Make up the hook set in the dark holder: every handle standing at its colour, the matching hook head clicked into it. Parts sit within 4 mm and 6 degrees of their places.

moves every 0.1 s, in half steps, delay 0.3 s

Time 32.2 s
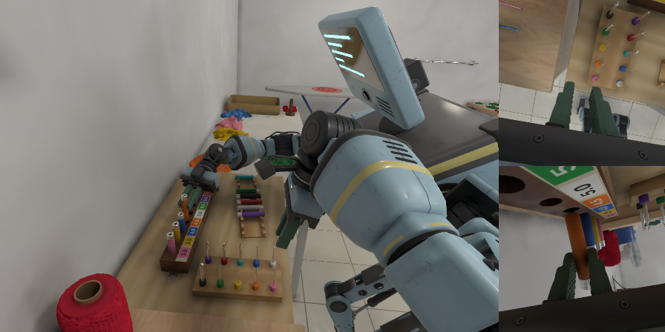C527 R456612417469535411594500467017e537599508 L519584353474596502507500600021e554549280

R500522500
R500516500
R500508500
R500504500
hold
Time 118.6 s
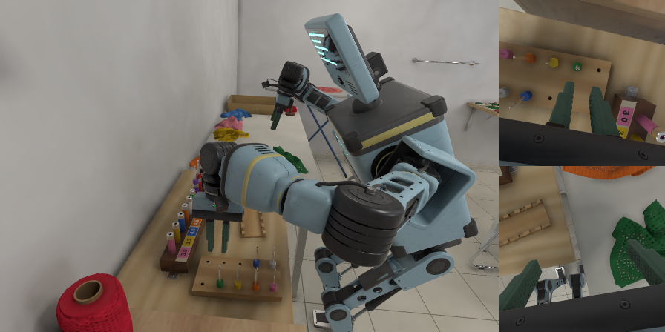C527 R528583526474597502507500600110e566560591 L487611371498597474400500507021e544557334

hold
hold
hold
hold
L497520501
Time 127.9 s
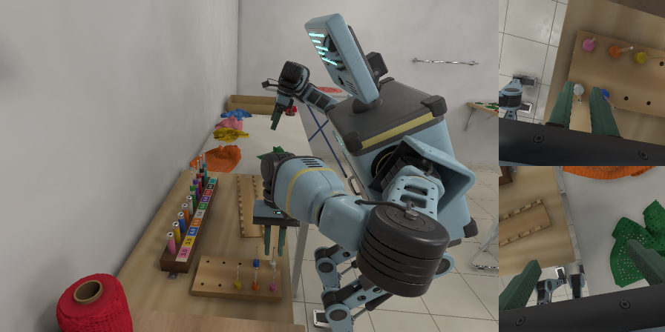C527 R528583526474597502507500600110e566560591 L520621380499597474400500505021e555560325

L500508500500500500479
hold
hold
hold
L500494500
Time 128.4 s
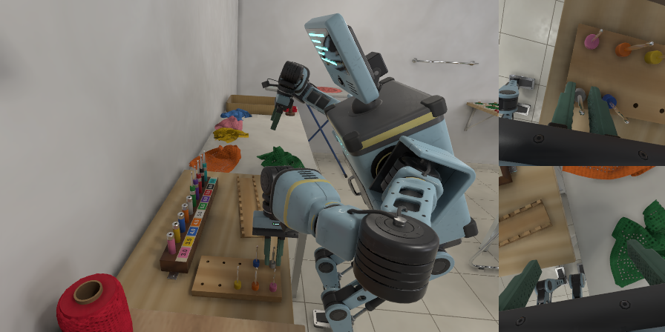C527 R528583526474597502507500600110e566560591 L521628381499597474400500505010e553564325

L500468500
L498438503500504500500
L488408511500516500500
L472394520501532498500e489454517
L445410540501554498500e470448535
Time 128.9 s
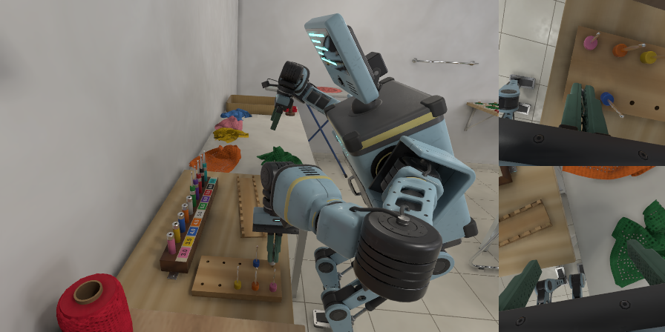C527 R527583526474597502507500600110e566560591 L520623381498597474400500506004e554563325

L419438562498570499500
L401470574498580499500
L395492579500582500500
L396502578502584501500
L395502579502584501500e451502556
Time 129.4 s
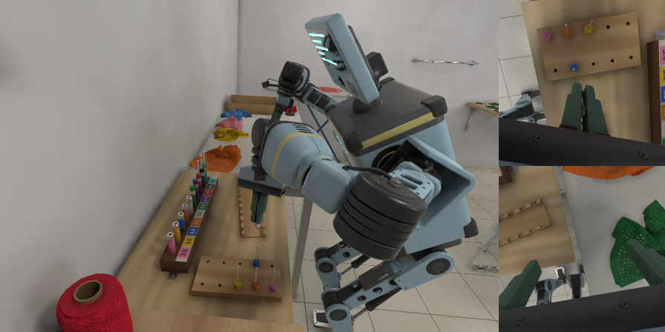C527 R528583526474597502507500600110e566560591 L506601392488597477413501550004e548552332

L395502579500584500500e451502564
L394504581500582500500e452506569
L397506581502568501500e452512576
L403504575502550501500e454514585
L422506561502530501500e464512577
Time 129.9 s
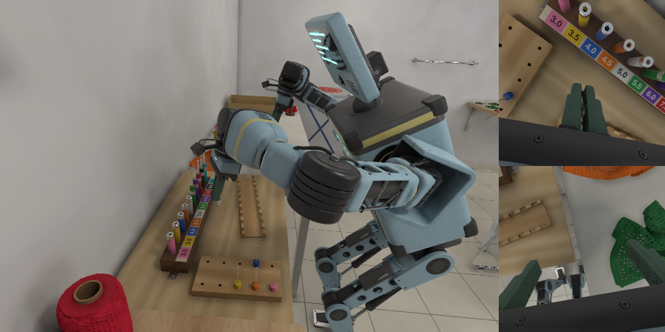C527 R528583526474596502507500600110e566559591 L478601414476597493474501597004e532551350

L444508542501512503500e476510558
L470506521e488504533
L489504505500500500500
L498502499500500500500
hold
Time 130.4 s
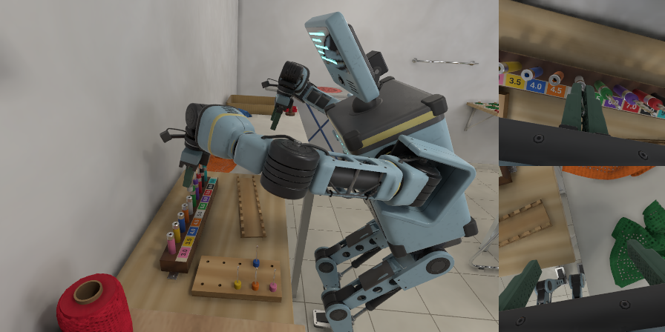C527 R527583526474597502507500600110e566559592 L457602430474597502507500600004e522554370

L501502498
L502506497
L502512497
L501514498
L500514500
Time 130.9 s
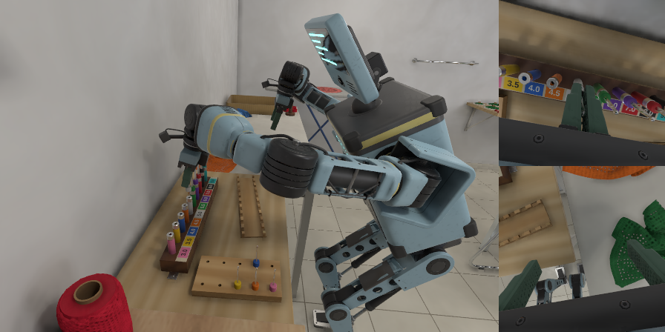C527 R528583526474597502507500600110e566560591 L456602430474597501507500600004e521554371

L500514500
L500516500
L500524500
L500534500
L498536499
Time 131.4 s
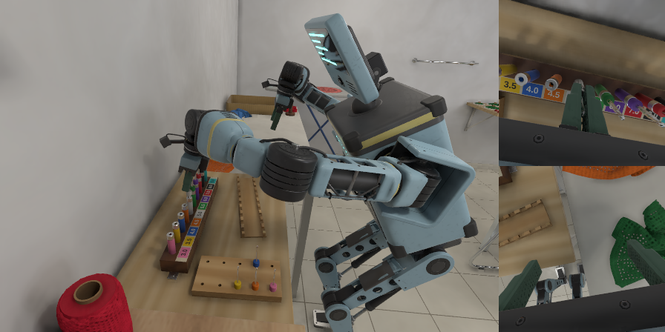C527 R528583526474597502507500600110e566560591 L456606430474597502507500600004e521556370

L498538499
L501534498
L501532498
L499518497
L499504497
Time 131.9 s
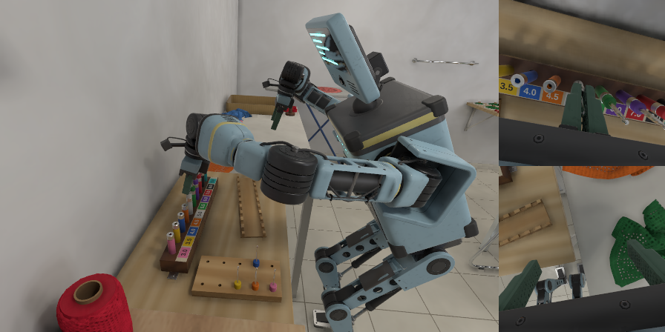C527 R528583526474596502507500600110e566560591 L456608430473596502507500600004e521557370

L501496498
L500490500
L500488500
hold
hold
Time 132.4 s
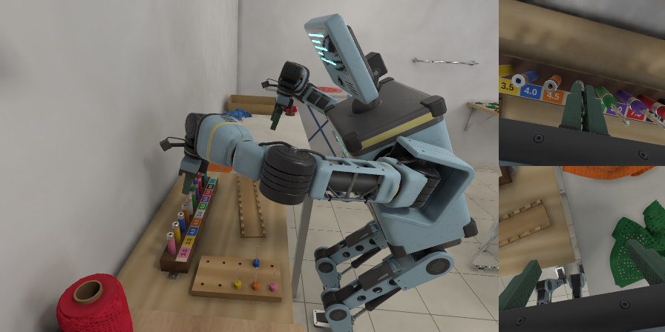C527 R527583526474597502507500600110e566560591 L456608430474597502507500600004e521557370

hold
L500506500
L500510500500500500517
L500508500
hold
hold
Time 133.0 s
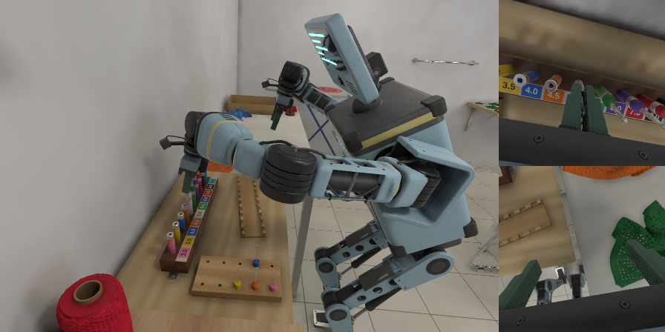C527 R528583526474597502507500600110e566560591 L456607430474597502507500600005e521557370

L506500499
L528494497
L554486487500498500500
L574488457500484500500
L581496429500464500500e540484421
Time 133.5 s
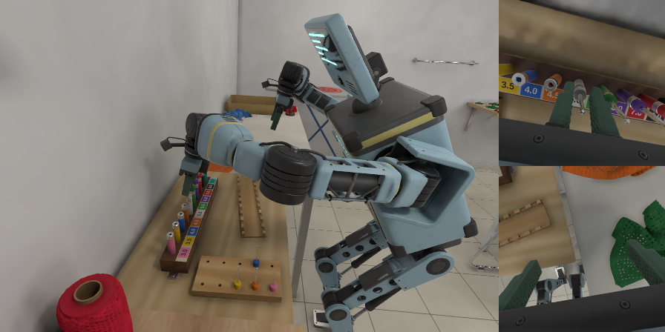C527 R527583526474597502507500600110e566560591 L458608430474597502507500600021e521557370

L574504410500442500500
L564508406500426500500
L560510405500420500500
L559510407500418500500
L559510410500418500500
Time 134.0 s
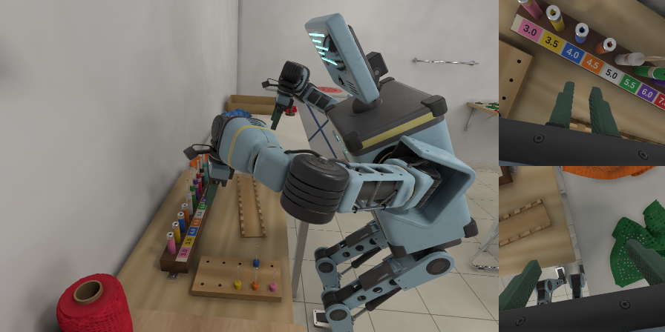C527 R528583526474597502507500600110e566560591 L477606413474596493475500597021e529554353

L559510410501418498500e545504450
L559508410501420498500e550504449
L561508411498422499500e552512450
L563510408498432499500e561520447
L562510409500446500500e572522445
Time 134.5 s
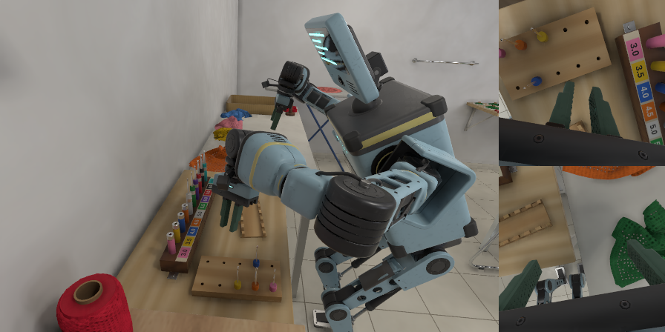C527 R528583526474597502507500600110e566560591 L493609388486597478414499551021e541556337

L550508428500468500500
L535506451498488499500
L516502475
hold
L498500499500500500500
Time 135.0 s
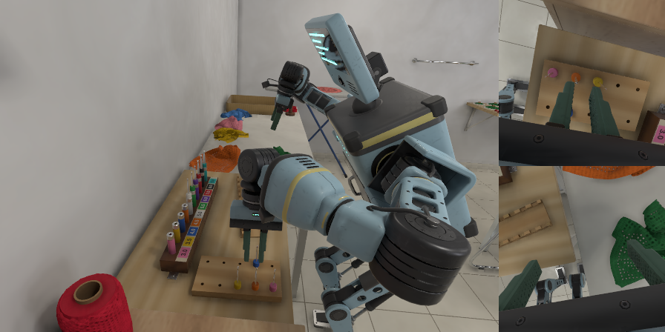C527 R528583526474597502507500600110e566560591 L508611366498597474400499505021e559561323

hold
L500504500
L498522499
L496542499
L497556501
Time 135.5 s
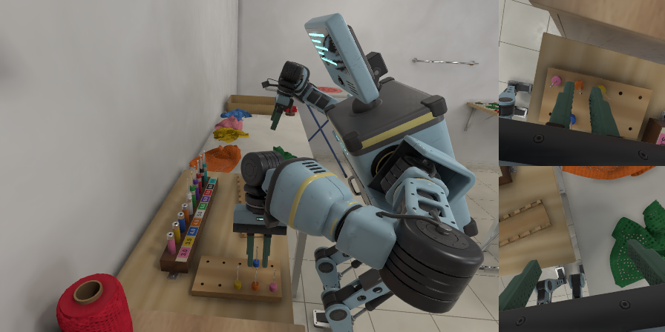C527 R528583526474597502507500600110e566560591 L509612364498597474400500505021e562562321

L497560501
L500550500
L501534498
L500518500
L500508500500500500479
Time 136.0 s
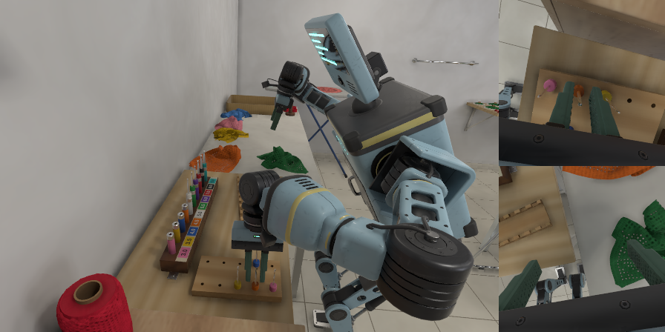C527 R528583526474597502507500600110e566560591 L509624364499597474400500505021e561565321

hold
hold
hold
L500494500
L500470500
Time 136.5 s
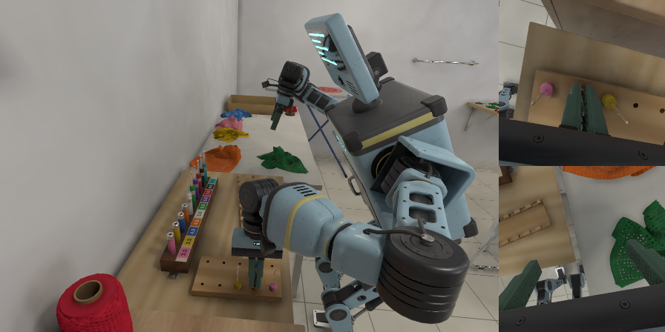C527 R528583526474597502507500600110e566560591 L509628364499597474400500505004e561567321

L498440503500504500500e501478503
L491408511500516500500e496466507
L477392523500532500500e483462515
L455408547501554498500e462460528
L433438569499572497500e444462542
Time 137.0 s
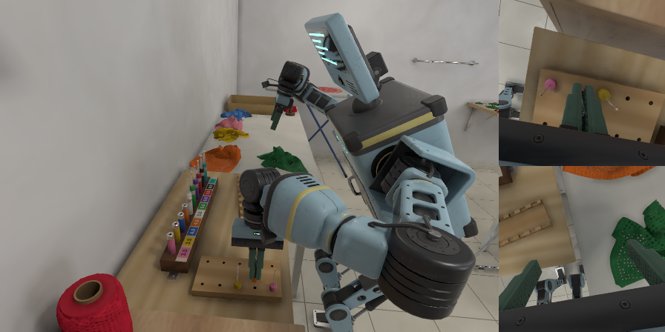C527 R528583526474597502507500600110e566559591 L508619364498597474400500508003e561565321

L418470580498580499500e437472549
L414492587500582500500e436484554
L413500589502582501500e440490554
L413502589502582501500e443492558
L413500591502582501500
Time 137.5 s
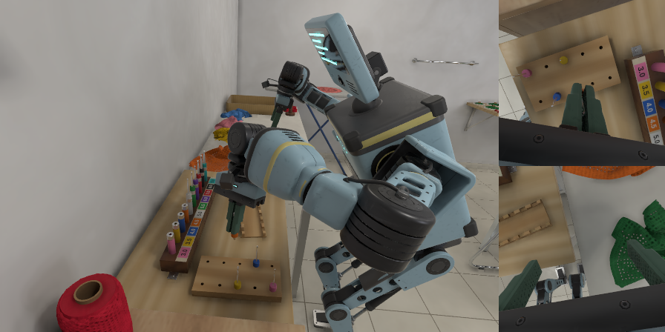C527 R527583526474597502507500600110e566560591 L492601381484597479422501563003e550555330

L412502593502580501500
L415502590501568503500
L418504588499552502500
L434506571500530500500
L453508550502512501500
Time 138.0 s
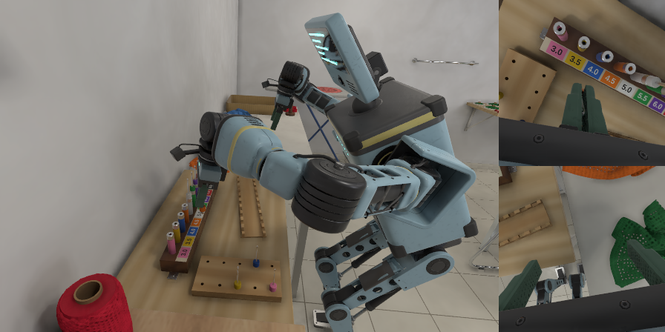C527 R528583526474597502507500600110e566559591 L469601406475597497487500599003e534553346

L474506526
hold
L499500497500500500500
hold
hold
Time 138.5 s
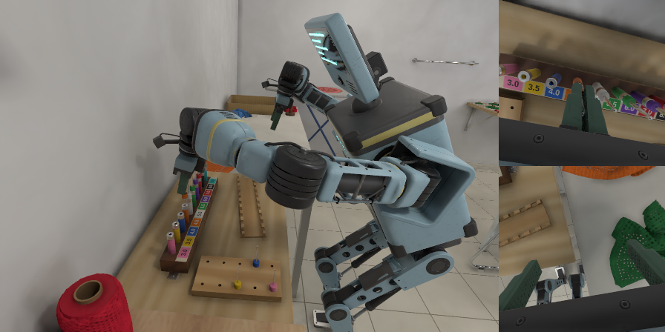C527 R527583526474597502507500600110e566559591 L455602420474597502507500600003e524555364

L498510499
L498516499
L498516499
L500512500
L500514500
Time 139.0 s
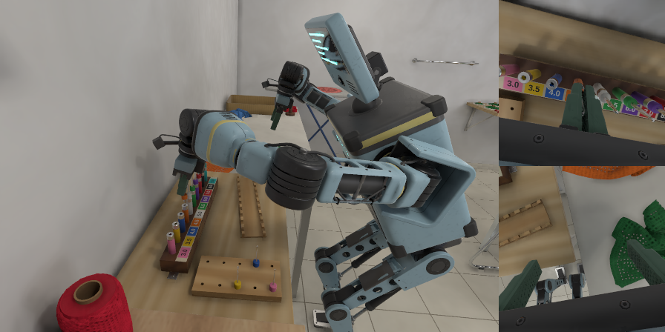C527 R528583526474597502507500600110e566560591 L455603420474597502507500600003e524555364

L500516500
L500524500
L500534500
L500536500
L498534499
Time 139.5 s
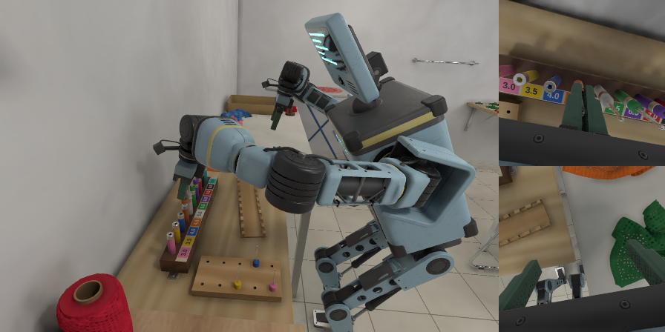C527 R528583526474597502507500600110e566560591 L455606420474596502507500600003e523557363

L498534499
L498532499
L498520499e499500502
L498506499
L500496500
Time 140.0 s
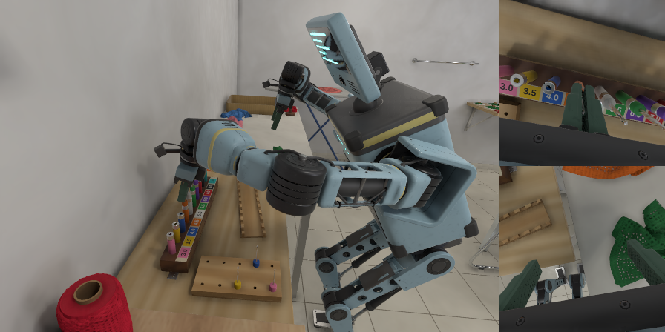C527 R528583526474596502507500600110e566560591 L455608420473596502507500600003e523558363

L500490500
L500490500
hold
hold
L500500500
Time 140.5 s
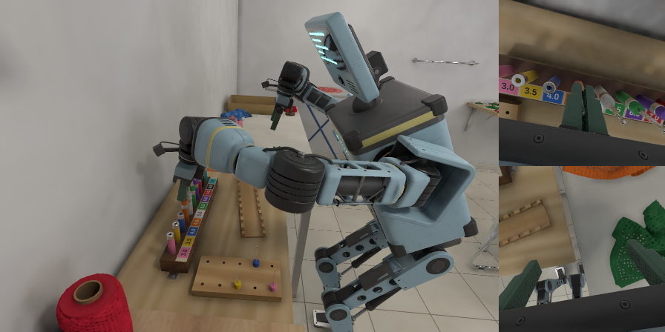C527 R528583526474597502507500600110e566559592 L455607420474597502507500600003e523557363

hold
L500504500
L500510500500500500518
L500510500
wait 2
L506500499
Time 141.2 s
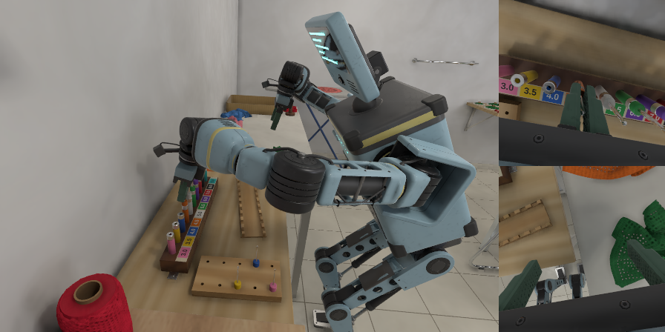C527 R528583526474597502507500600110e566559592 L455608420474597502507500600013e523557363

L526494498
L549488491500496500500
L573490473500480500500
L585496455500458500500
L577502448500440500500e533488450
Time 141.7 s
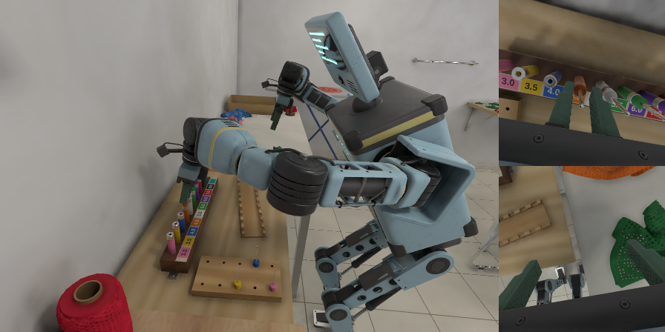C527 R527583526474597502507500600110e566559592 L459607419474597502507500600021e524557361

L565506449500430500500e527490463
L559506450500424500500e523490472
L557508449500422500500
L557508449500424500500
L558508452500424500500
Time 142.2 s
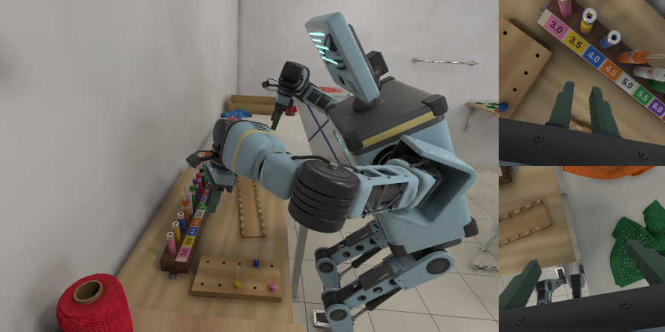C527 R528583526474597502507500600110e566559592 L479607407476596490459500591021e532554348

L558508452500424500500
L559508450500426500500
L566510447500430500500e535506461
L567510446500442500500e544502459
L556508455501464498500e540506464
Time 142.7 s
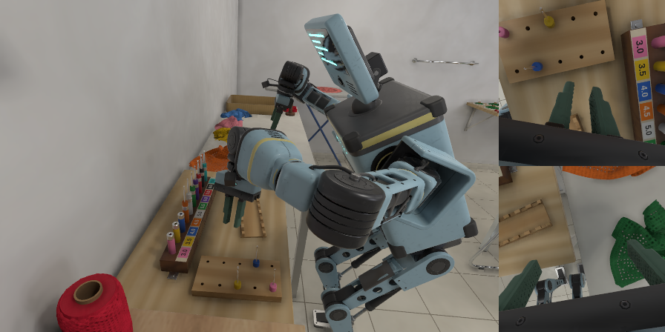C527 R528583526474597502507500600110e566560591 L495609393489597476409499541021e539555340

L541506467499484497500
L521502483
hold
L500500500500500500500
hold
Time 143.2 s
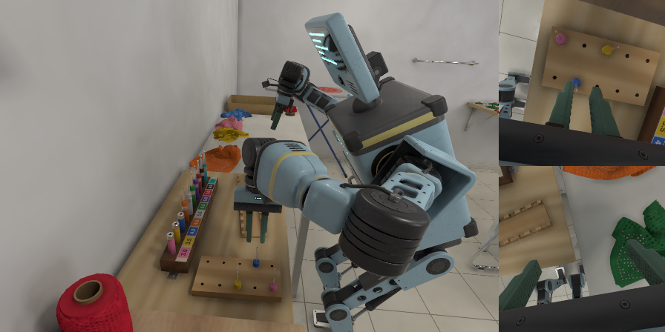C527 R528583526474596502507500600110e566559591 L509611382499597474400500505021e549557330

hold
hold
L500522500
L502546501
L501560498
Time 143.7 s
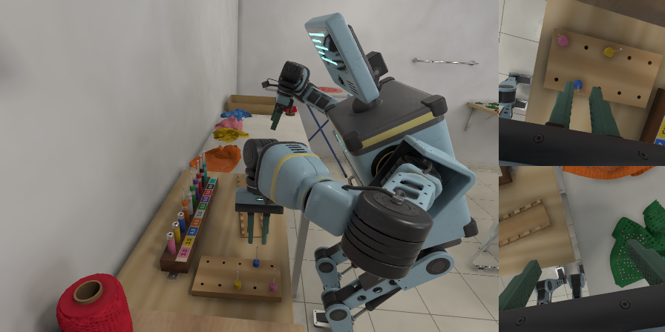C527 R528583526474597502507500600110e566559591 L510611381499597474400500505021e550557329

L501560498
L500548500
L499532502
L500518500
L500510500500500500479
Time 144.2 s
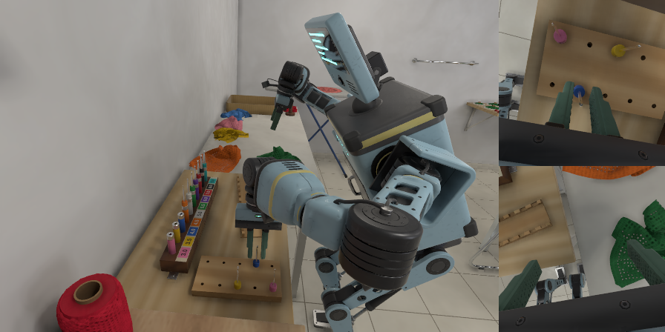C527 R528583526474597502507500600110e566559591 L510624381499597474400500505021e549562329

hold
hold
hold
L500494500
L500472500
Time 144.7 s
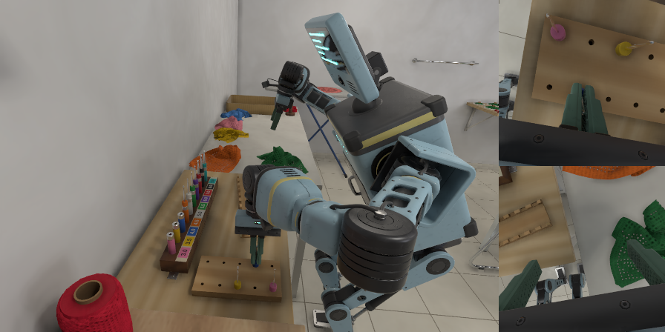C527 R528583526474597502507500600110e566559591 L510628381499597474400500505003e548564329

L499444502500504500500e503476502
L491416506500520500500e505462503
L478398512500538500500e503456507
L458408520500556500500
L440432530499570497500
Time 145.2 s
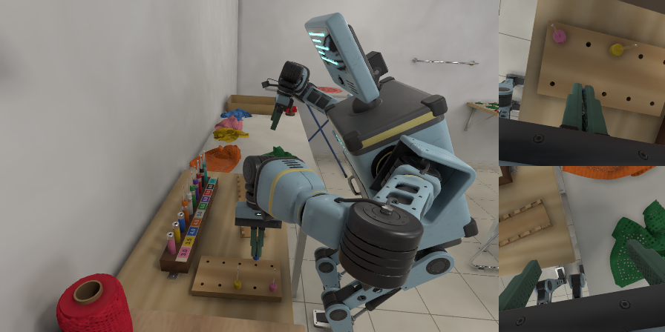C527 R528583526474597502507500600110e566559591 L510619382498597474400500508003e549561329

L425464537498576499500
L416486540500578500500
L412498543500578500500e467498531
L412500543500578500500e468496534
L414502544500578500500e468502534
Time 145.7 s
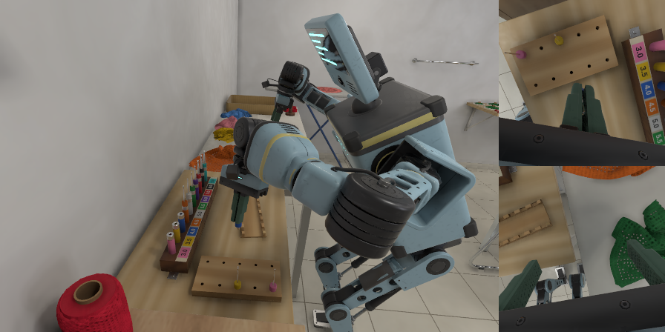C527 R528583526474597502507500600110e566560591 L494601389484597480423500564003e545553334

L413502545500578500500e465506539
L407502547502570501500
L404504547502558501500
L421506539499534502500
L445508529499514502500
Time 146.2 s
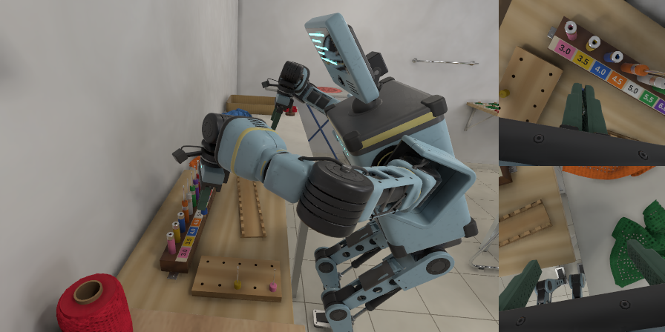C527 R528583526474596502507500600110e566559591 L470601401475597495485501599003e536553344

L471506515
hold
hold
hold
L501508498
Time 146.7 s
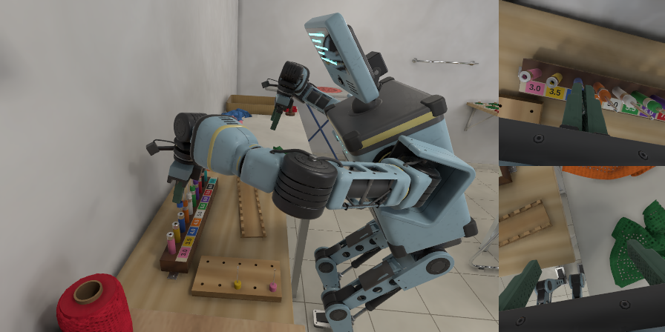C527 R527583526474597502507500600110e566559591 L455602409474597501507501600003e527555357

L501514498
L501516498
L500514500
L500512500
L500516500
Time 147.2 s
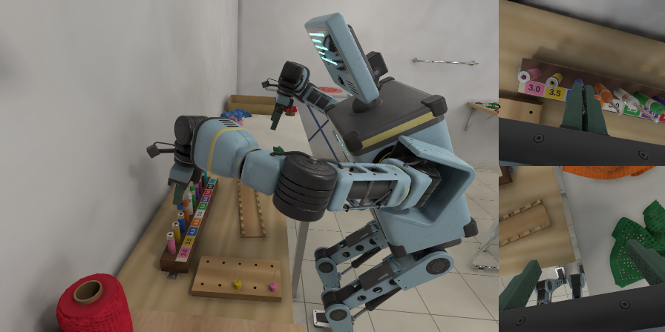C527 R528583526474597502507500600110e566559591 L455604409474596501507501600003e527556357

L500524500
L500534500
L498536499
L499538497
L499534497
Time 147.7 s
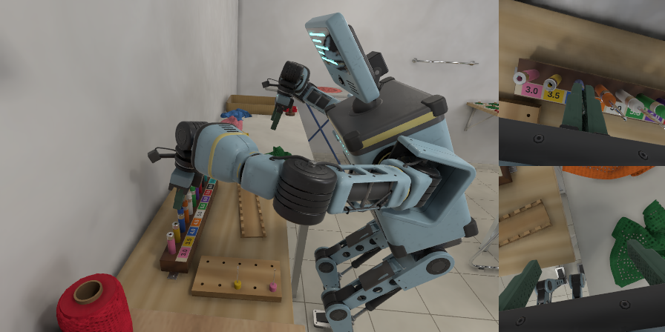C527 R528583526474596502507500600110e566559591 L455607409473596501507501600003e526558356

L498532499
L498518499
L499504497
L499496497
L501490498
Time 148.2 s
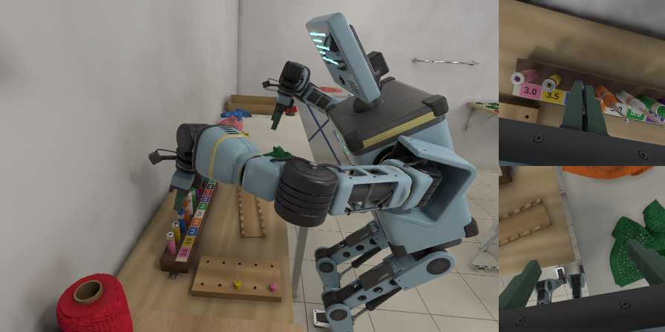C527 R528583526474596502507500600110e566560591 L455608409473596502507500600003e527559356

L502488501
hold
hold
hold
L500508500
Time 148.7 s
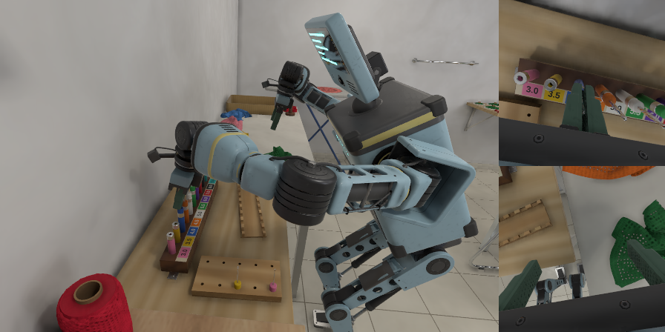C527 R528583526474597502507500600110e566559591 L455606409473596501507501600003e527558356

L500514500500502500518
hold
hold
hold
L506500499
L529494495500498500500e514490478
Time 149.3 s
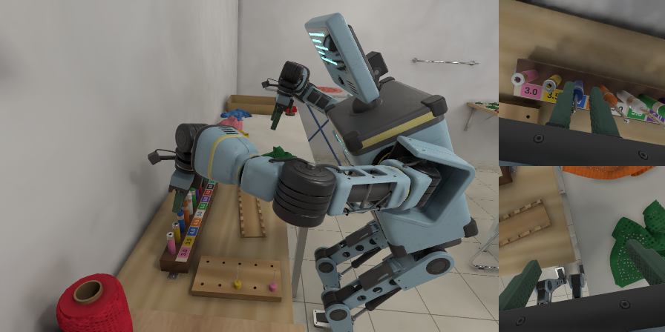C527 R528583526474597502507500600110e566559591 L455608409473596501508501600021e527559356

L558488485500492500500e527486458
L574490460500468500500e539486444
L578498436500442500500
L568504430500426500500
L555508431500416500500
L550510435500412500500
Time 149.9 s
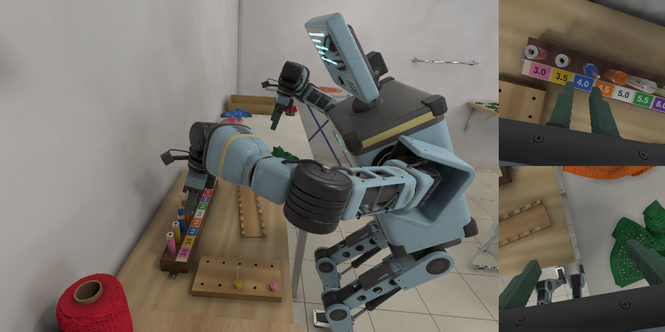C527 R528583526474597502507500600110e566560591 L466606405473596498497501600021e532556348

L550510435500414500500e529498471
L550508435500414500500
L553508434500414500500
L555510431500418500500
L556512429500426500500
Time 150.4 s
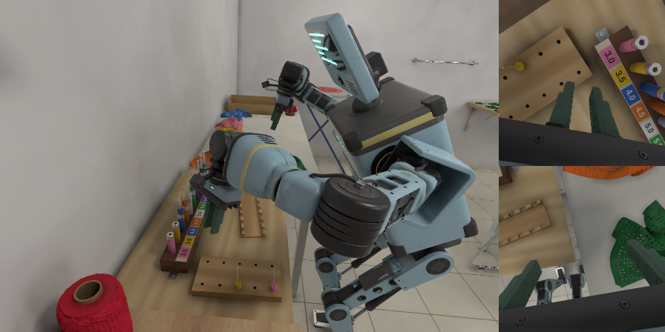C527 R527583526474597502507500600110e566560591 L482608386481596481428500570021e541556337

L551510438500450500500
L539508452501476498500
L519504474
hold
L500500500
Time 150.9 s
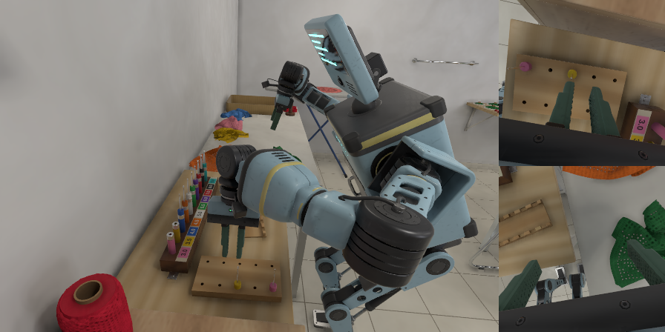C527 R528583526474597502507500600110e566560591 L496611368497597474400499508021e552560327

hold
hold
hold
L497522501e500496500
L497544501e497506501
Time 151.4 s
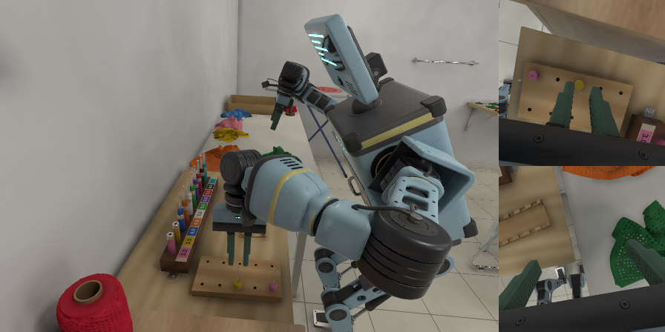C527 R528583526474597502507500600110e566560591 L499611364499597475400500505021e555561325

L497558501
L498562499499500502500
L498548499
L500532500500500500500
L500518500
